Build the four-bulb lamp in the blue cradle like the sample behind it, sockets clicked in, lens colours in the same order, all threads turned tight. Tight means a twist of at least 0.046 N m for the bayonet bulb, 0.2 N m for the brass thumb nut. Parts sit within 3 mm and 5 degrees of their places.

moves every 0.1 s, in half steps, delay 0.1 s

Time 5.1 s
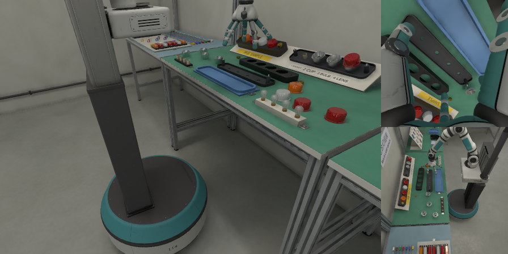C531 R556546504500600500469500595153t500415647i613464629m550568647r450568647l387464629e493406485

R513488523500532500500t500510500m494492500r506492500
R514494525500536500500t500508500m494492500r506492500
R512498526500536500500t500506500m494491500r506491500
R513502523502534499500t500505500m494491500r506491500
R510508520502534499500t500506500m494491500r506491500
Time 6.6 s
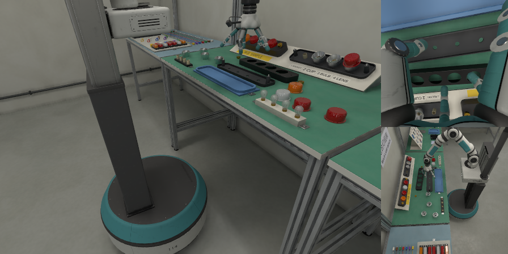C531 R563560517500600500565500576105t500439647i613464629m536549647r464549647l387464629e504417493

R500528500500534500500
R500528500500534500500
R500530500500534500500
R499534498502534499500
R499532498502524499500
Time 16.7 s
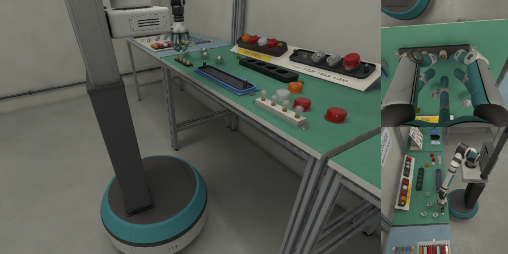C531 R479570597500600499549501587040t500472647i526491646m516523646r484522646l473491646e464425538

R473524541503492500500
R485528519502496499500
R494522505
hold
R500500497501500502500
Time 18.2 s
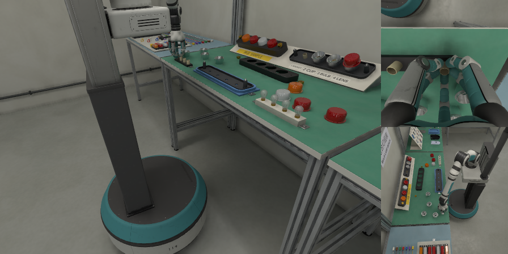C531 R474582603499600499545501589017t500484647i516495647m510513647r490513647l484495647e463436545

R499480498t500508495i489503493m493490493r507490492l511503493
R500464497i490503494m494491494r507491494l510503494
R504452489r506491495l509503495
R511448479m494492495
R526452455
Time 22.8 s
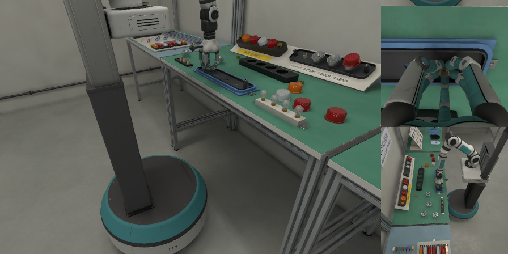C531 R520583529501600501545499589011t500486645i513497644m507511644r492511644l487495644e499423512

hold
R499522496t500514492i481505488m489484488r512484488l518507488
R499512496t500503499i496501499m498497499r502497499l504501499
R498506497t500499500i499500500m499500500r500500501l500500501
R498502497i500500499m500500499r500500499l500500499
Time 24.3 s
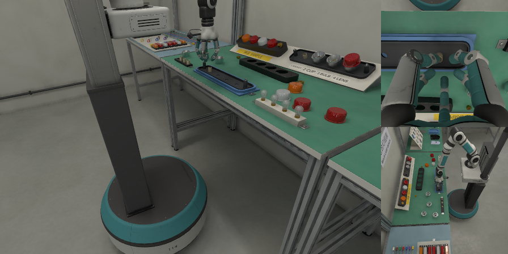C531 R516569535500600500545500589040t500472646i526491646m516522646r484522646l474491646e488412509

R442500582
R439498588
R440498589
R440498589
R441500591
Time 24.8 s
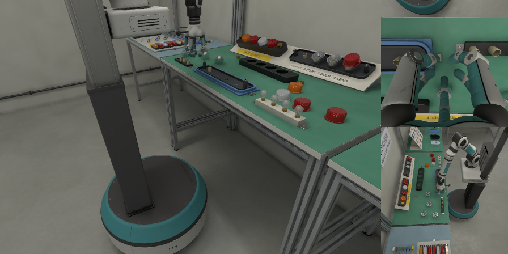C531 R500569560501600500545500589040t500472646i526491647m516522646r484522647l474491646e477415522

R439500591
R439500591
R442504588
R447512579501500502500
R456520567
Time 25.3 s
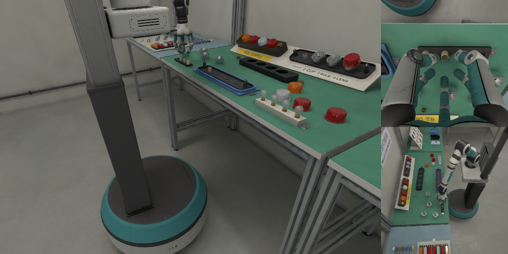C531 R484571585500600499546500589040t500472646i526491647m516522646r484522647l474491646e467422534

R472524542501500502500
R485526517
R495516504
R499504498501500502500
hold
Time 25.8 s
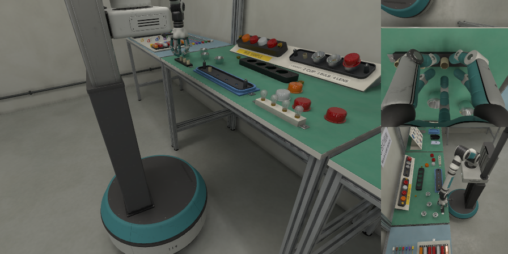C531 R480577591500600500546501589040t500472646i526491647m516522646r484522647l474491646e466427539

hold
R502510499t500502500i499501500m500499500r501499500l501500500
R502522499t500505500i495502500m497496500r503496500l504502500
R500524497t500508500i492503500m495494500r505493500l508503500
R500518497t500510500i490503500m494492500r506491500l510503500
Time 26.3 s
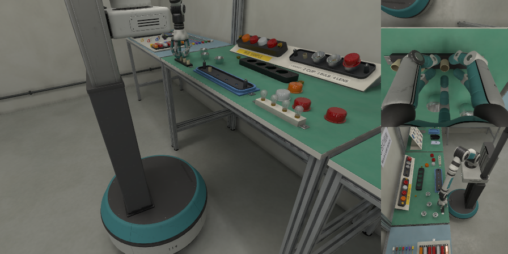C531 R480580591499600499546501589034t500475647i524492647m515521646r485520647l476492647e466429540

Rt500502499i498500499m499498499r502498499l502500499
Rt500505498i493502497m496494497r505494497l507502497
Rt500502500i497501500m499498500r502498500l502501500
R499496498t500503501m499498501r502497501l502501501
R499482498t500501501i503499501m499499501r498502501l502501501
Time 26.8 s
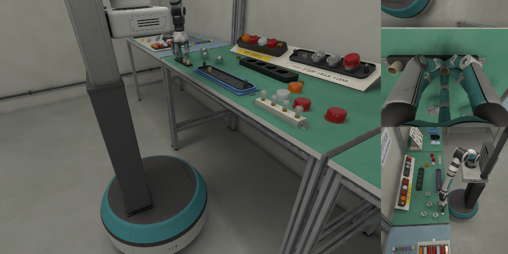C531 R480581591499600500546501589018t500483646i516495647m510514646r490513647l484495646e467431541

R499464496i499500499m499500500r501499499l501500500
R505450486t500503498i494502497m497496497r504494496l505502497
R515444473t500506496i489504494m495492494r507491494l509503494
R529452450i491503495m495493495r506492495l507502495
R542464427m496495496r505493496
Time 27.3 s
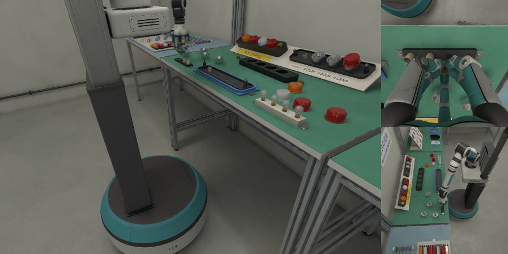C531 R484570585499600500546500589014t500485645i515495645m509512645r491512645l486495645e467421533

R551478415l506502497
R554490410i491503496m495495497l507502497
R555496407
R555498404t500506497m495494496r506492495l508503496
R556498406i491502495
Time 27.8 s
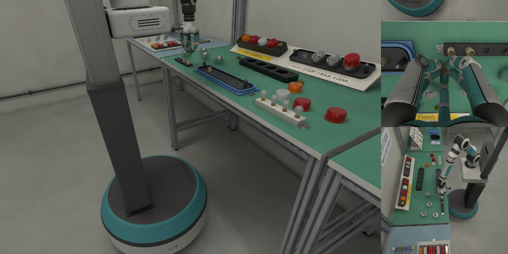C531 R499567561499600500546500589014t500485645i515496646m509513645r491512646l486495645e476413520

R555498407
R555498407
R556498406
R556498406
R555500407
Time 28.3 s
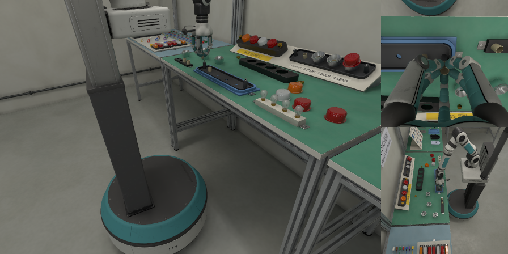C531 R513567538499600500546500589014t500485645i515495645m509513645r491512646l486495645e484411510

R555502407
R553506408
R546518422
R536532439500500497500
R521536466
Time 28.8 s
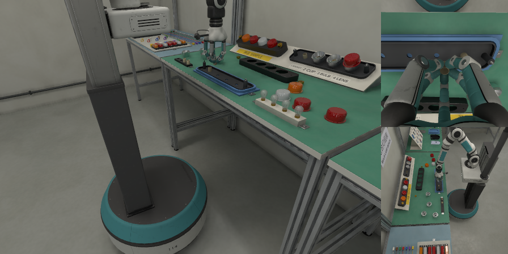C531 R527570515499600500546500589014t500485645i515495645m509513645r491512646l486495645e495411498

R509530485i490502495m496494497r507492495
R501516494
R499504498
hold
hold
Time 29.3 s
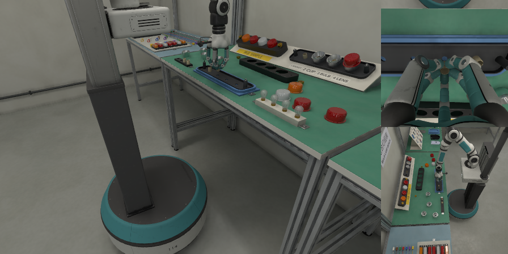C531 R529575512500600500546500589014t500485645i515495646m509512645r491512646l486495645e501416497

R499514498
R499530498
R500530500
R499518498
R498508497
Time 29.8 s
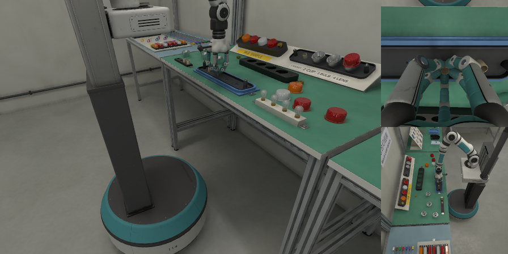C531 R529581512500600500546500589014t500485645i515495646m509512645r492512646l486495645e504420499

hold
hold
hold
Rt500511494i481505488m490488490r511485488l515505491
R500504497t500519488i472509478m483479481r517477478l525508481
R499506498t500521486i469509475m482477478r519475475l528509478
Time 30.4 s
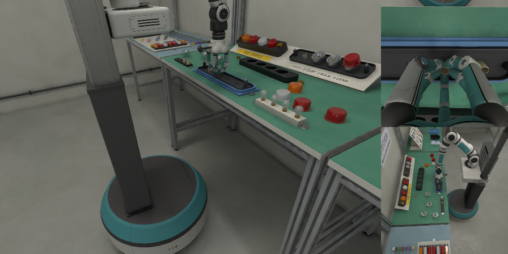C531 R529581512500600500546500589013t500485645i514495645m509512645r492511645l487495645e505420499

R499510498m482478479l527509479
R499516498r519476477
R499522498t500521486i470510477m483477478l527510478
R499528498
R499534498
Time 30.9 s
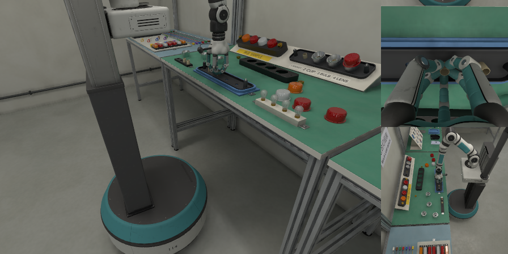C531 R529582512500600500546500589011t500486645i514496644m509511644r491510644l488496644e506422500

R499534498
hold
hold
R499522498t500511493i483505490m490488491r510487490l514505491
R499512498t500501500i499500500m500499500r500499500l501500500
R499506498t500499500i499500500m500500501r500501500l500500501
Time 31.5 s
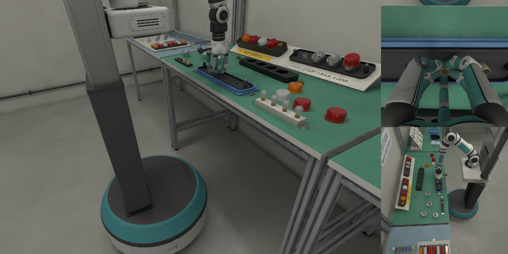C531 R529583512500600500545500589013t500485645i515496645m509511643r491510644l487495643e506422500

R499502498i500500499m500500499l500501500
R499500498t500500499i500500499m500500499r500500499l500500499
R499496498t500499499i500500499m500500499r500500499l500500499
R499484498t500495500i504499500m502504500r497504500l496499500
R497466500t500489501i510497501m506510502r494510501l489497501
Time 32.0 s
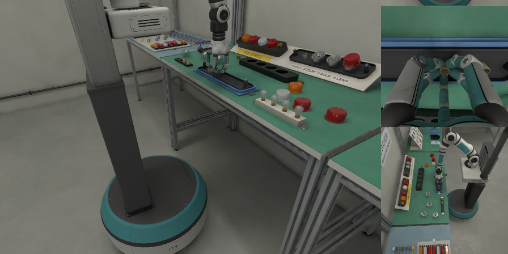C531 R529581512500600500546500589018t500482645i518495645m511513643r489512644l485494644e505420499

R491452507i510496501m506510502r494511502l488497502
R483448521t500494501i506497501m504506502r496507502l492498502
R470458546
R454472568m500501501r499501501
R447486582l499500501
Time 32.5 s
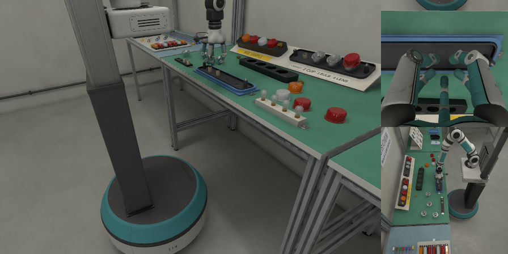C531 R524571520500600500546500589039t500472646i526492646m516522646r484522646l474492646e496413500

R443494587
R443498587
R442498585
R442498585
R443500587
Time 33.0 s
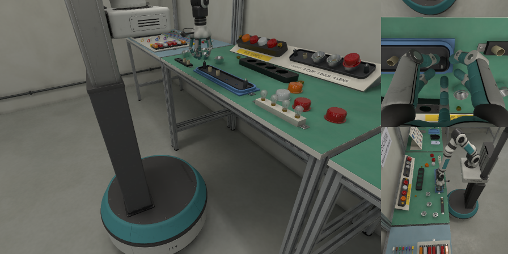C531 R507569547500600500546500589040t500472646i526492646m516523646r483522647l473492647e482413515

R443500587i501500501
R443500587
R443500587
R444502584
R451512574
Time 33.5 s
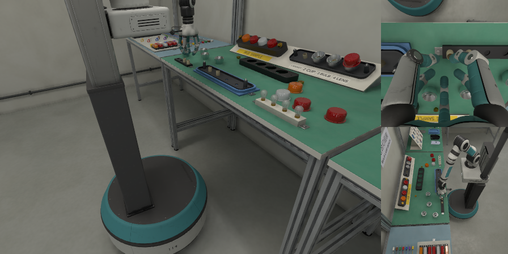C531 R491570571500600500546500589040t500472646i527491647m516523646r483522647l473492647e472417527

R461522558
R477526533500500500500
R491526512
R498516501501500502500
hold
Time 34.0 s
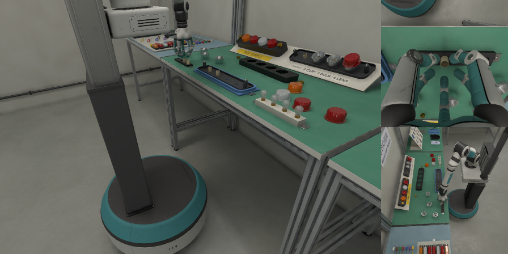C531 R486576580500600499546501589040t500472646i527491647m516523646r483522647l473492647e470424535

hold
hold
R498510497t500501500i498501500m500499500r501499500l502500500
R498524497t500504500i494502500m498496500r503496500l505501500
R498524497t500508500i491503500m496493500r505493500l508503500
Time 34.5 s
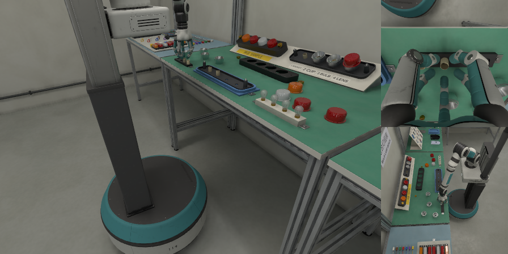C531 R485579580499600499546501589037t500473646i525492647m516522646r484521647l475492647e470426536

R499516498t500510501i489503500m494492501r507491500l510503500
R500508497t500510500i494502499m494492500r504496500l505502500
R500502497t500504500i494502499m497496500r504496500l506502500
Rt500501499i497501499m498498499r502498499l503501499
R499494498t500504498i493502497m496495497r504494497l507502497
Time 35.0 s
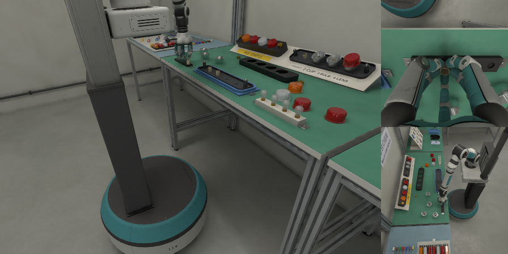C531 R486582580500600500546501589018t500484647i515495647m510514647r490514647l484495647e471428537

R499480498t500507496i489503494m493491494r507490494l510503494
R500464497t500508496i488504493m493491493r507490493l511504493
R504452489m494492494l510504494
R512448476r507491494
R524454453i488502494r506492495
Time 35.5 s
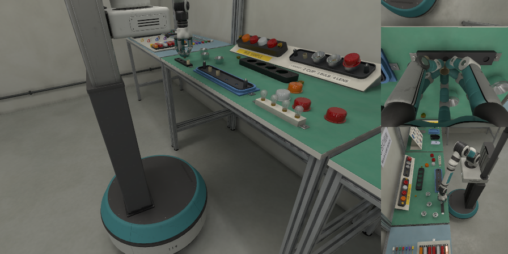C531 R486574579500600500546500589014t500485646i515497646m509512645r491512646l486495646e470423534

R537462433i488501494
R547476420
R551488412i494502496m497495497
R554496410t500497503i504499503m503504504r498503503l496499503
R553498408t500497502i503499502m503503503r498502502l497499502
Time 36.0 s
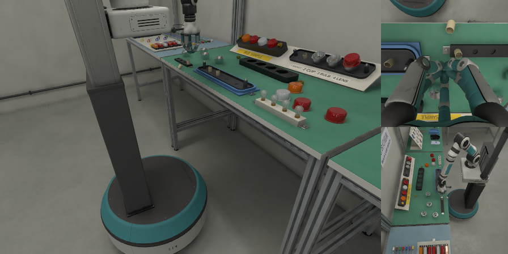C531 R500567557499600500546500589007t500488645i510497644m507509644r493509645l489497644e477412518

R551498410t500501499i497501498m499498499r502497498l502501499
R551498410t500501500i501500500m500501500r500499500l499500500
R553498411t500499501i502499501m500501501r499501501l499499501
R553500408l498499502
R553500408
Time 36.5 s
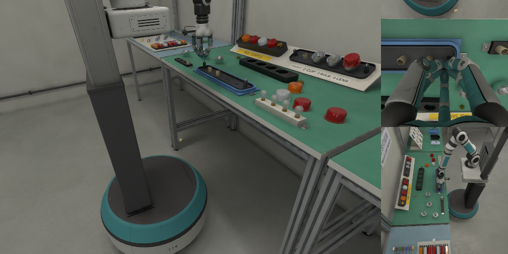C531 R513567534499600500546500589011t500486646i513496646m508512646r492511646l487496646e485410509

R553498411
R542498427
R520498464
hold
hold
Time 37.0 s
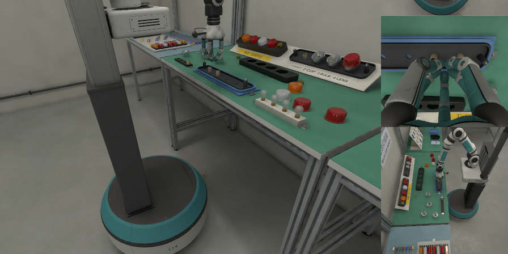C531 R523567517499600500546500589012t500486647i513495646m508512647r492511646l486495647e492409498

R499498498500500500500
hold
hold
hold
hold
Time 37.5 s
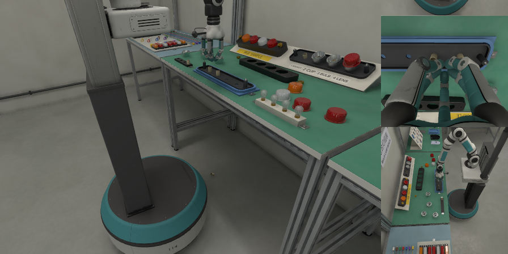C531 R523567518499600500546500589012t500486647i513495646m508512647r492511646l486495647e492409498

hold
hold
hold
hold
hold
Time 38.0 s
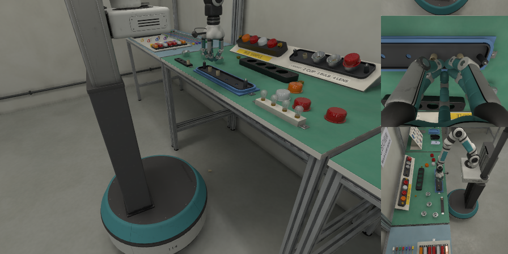C531 R523567518499600500546500589012t500486647i513495646m508512647r492511646l486495647e492409498

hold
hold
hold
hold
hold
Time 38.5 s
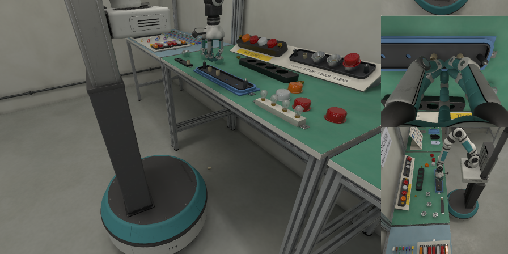C531 R523567518499600500546500589012t500486647i513495646m508512647r492511646l486495647e492409498

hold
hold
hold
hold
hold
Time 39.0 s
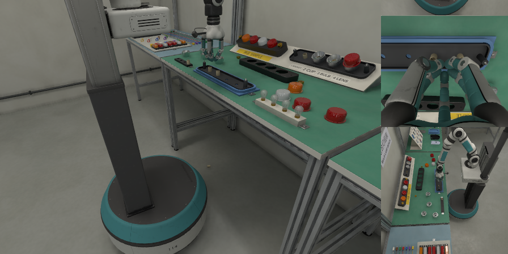C531 R523567518499600500546500589012t500486647i513495646m508512647r492511646l486495647e492409498

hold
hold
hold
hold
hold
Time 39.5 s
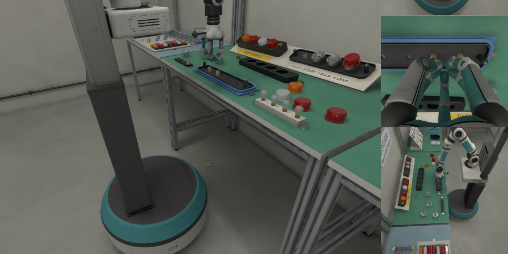C531 R523567518499600500546500589012t500486647i513495646m508512647r492511646l486495647e492409498

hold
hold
R491478502t500499500i501500500m501501500r499502500l499500500
R480458510t500495500i505499500m503503500r497504500l496499500
R460456526500498500500t500492500i508498500m505506500r495507500l493498500
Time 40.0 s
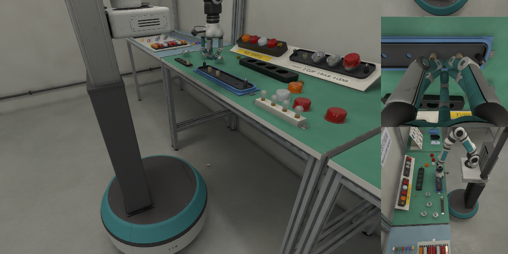C531 R521562519499600500546500589015t500484647i514495646m509513646r491512646l485495647e487406497

R436466542500496500500t500490500i510497500m506508500r494509500l490497500
R422478553500496500500t500489500i511496501m507510500r493510501l489496500
R413490557501496502500t500489500i512496501m507510500r493510501l488496500
R411496559501496502500t500489500i512496500m507510500r493510500l488496500
R411498559501496502500t500489500i511496500m507510500r493509500l488496500
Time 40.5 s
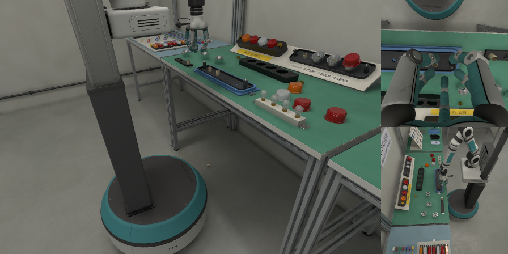C531 R500557534500600499542501591048t500468647i530490647m518525646r482526647l470490646e473402502

R411498559501496502500t500489500i511496500m507510500r493509500l489497500
R410500560501496502500t500489500i511496500m507510500r493510500l489497500
R411500561501496502500t500489500i511497500m507510500r493510500l489497500
R413500560501496502500t500489500i511497500m507509500r493510500l489496500
R413498560501496502500t500489500i512497500m507509500r493509500l489496500
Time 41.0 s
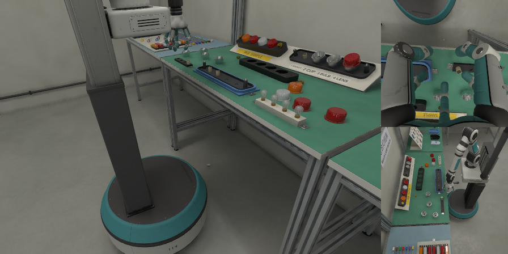C531 R478557549500600499539501592079t500452647i545485647m528539646r472538647l455486647e464402508

R414500559501496502500t500489500i512496500m507509500r493509500l488496500
R425508550t500490500i510496500m506509500r494508500l490497500
R441516538501498502500t500494500r496506500l493498500
R467522523
R487524510m501501500
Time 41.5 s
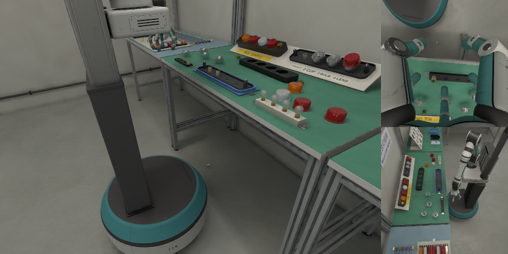C531 R458560563500600499536501593109t500437647i559480647m536551646r464550647l441481647e453406519

R496516501i501500500
R499504498502500499500
R500500497
hold
hold
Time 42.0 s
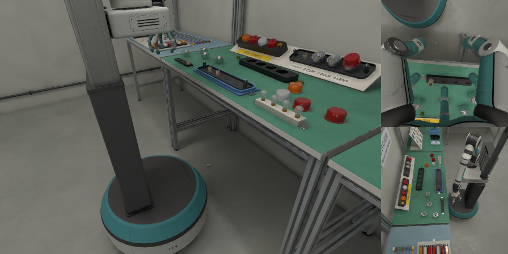C531 R458563563500600500536500593109t500437647i560480647m537551646r463551647l440481647e453408521

hold
B497500500
B486500500
B472500500
R494496495 B459500500
B449500501
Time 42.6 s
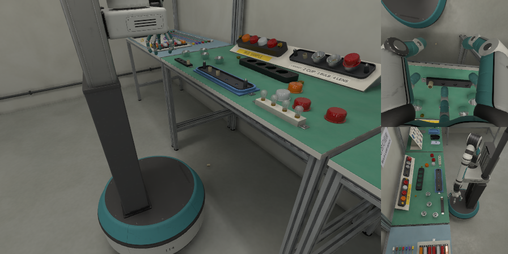C531 R453563562500600500536500593109t500437647i560480647m537551646r463551647l440481647e447408518

B443500501
B441500500
B443500500
B450500500
B460500500
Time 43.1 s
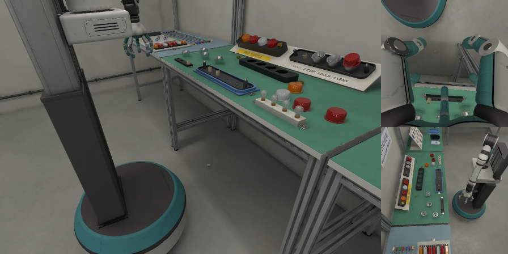C531 R424563549501600500536500593109t500437647i560480647m537551646r463551647l440481647e419408506

B472500500
B485500500
hold
hold
hold
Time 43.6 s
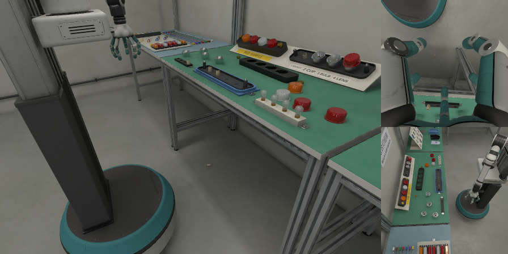C531 R411563544501600500536500593109t500437647i560480647m537551646r463551647l440481647e407408501

hold
hold
hold
R500502497
R502508499e500512503
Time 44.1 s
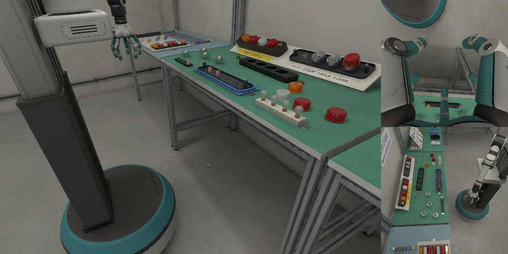C531 R412563544500600500536500593109t500437647i560480647m537551646r463551647l440481647e407408501

R502516499e500520500
R500522497e499524498
R499526498e500530500
R499532498e498536501
R500538497e500540503
